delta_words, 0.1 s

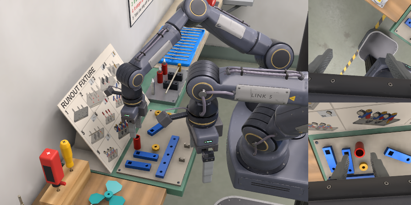R -101 881 1036, 1 100 0, 31 -1 95, 44. L 82 665 666, 0 100 0, -15 0 99, 110. Base. Camera 1775, -2 59 80, 100 4 0

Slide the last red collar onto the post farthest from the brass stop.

R down 3 near 1 tipaway 0 L right 0 B500500500
